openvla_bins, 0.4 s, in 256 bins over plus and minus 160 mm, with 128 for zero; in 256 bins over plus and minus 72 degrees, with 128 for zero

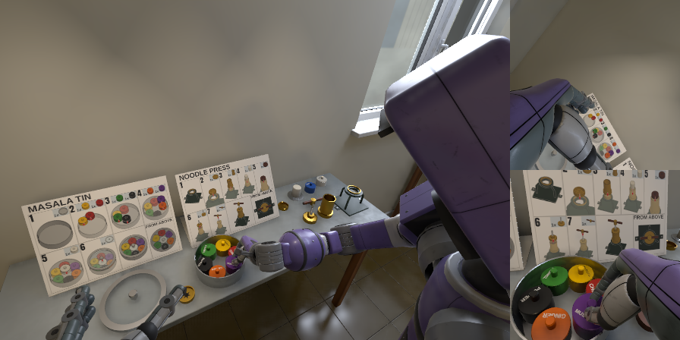R -70 307 813, -53 70 48, 4 -54 84, 2, tips 15 35 124, 16 59 125, 7 45 62, -10 43 56. L -154 156 289, -1 -39 92, 100 -4 0, 96, tips 15 12 123, 21 -106 124, 4 -106 125, -13 -107 122. Base. Camera 1631, 6 -83 -55

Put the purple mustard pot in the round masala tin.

128 135 133 128 128 128 0 128 128 128 128 128 128 128 128 128 128 128 128 128 128 128 128 128 128 255 128 128 128 128 128 128 128 128 128 128 128 128 128 128 128
